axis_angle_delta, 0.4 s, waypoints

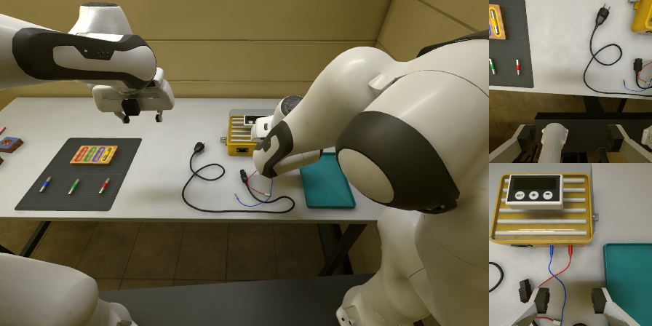R 562 -168 165, 54 -3 -84, -7 -100 -1, 48. L 512 252 315, 0 0 -100, 0 -100 0, 80. Camera -84 -5 735, 69 -4 -72, -6 -100 0

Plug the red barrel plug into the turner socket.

right position: -0.2 0.1 0.5; rotation: -0.59 -0.80 -0.02 0.7
left position: 0.0 0.0 0.0; rotation: 0.21 -0.97 0.14 0.1
